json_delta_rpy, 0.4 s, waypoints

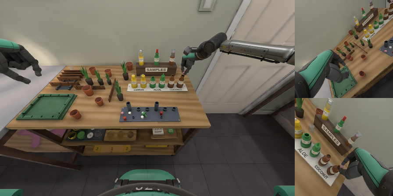R 643 -222 123, 0 -1 -100, 96 27 0, 3, tips 15 34 124, 16 59 126, 7 44 67, -10 42 59, -21 41 54. L 392 370 274, 0 0 -100, -98 18 0, 11, tips 14 -29 124, 15 -66 125, 7 -43 74, -10 -40 66, -21 -39 60. Base. Head 0 42. Camera 133 0 463, 66 0 -75, 0 -100 0

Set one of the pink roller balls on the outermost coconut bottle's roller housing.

{"right": {"position": {"x": -0.9, "y": 1.3, "z": -11.4}, "rotation": {"roll": 0.5, "pitch": 0.5, "yaw": 0.0}, "grip": 0.00, "thumb": {"thumb_x": 0.7, "thumb_y": 5.5, "thumb_z": -1.2}, "index": {"index_x": 0.3, "index_y": -4.9, "index_z": -1.4}, "middle": {"middle_x": -0.1, "middle_y": -0.1, "middle_z": -0.2}, "ring": {"ring_x": -0.3, "ring_y": 0.3, "ring_z": -0.5}, "little": {"little_x": 1.0, "little_y": -0.9, "little_z": 0.6}}, "left": {"position": {"x": -0.1, "y": 0.1, "z": 0.0}, "thumb": {"thumb_x": 0.0, "thumb_y": -0.2, "thumb_z": 0.0}, "index": {"index_x": -0.2, "index_y": 0.3, "index_z": 0.0}, "middle": {"middle_x": -0.1, "middle_y": 0.0, "middle_z": 0.1}, "ring": {"ring_x": -0.1, "ring_y": -0.2, "ring_z": -0.4}, "little": {"little_x": 0.2, "little_y": 0.0, "little_z": 0.0}}, "base": {"forward": -0.1, "left": 0.0, "turn_left": 0.0}}
